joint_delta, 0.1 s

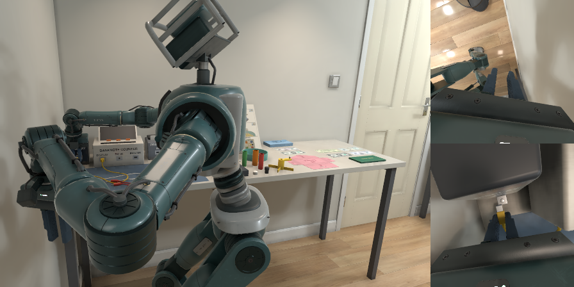R joints 70 44 -64 58 -123 89 -96, 587 -451 46, 8 -25 -97, -96 -27 -1, 14. L joints 49 71 -45 129 86 -101 128, 339 287 108, -2 -5 -100, 97 -25 0, 23. Torso joints 326. Base. Camera 57 863 460, -8 -97 -24, -100 7 3

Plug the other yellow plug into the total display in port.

R501496500495499496497486 L501498499500499499500500 B500500500
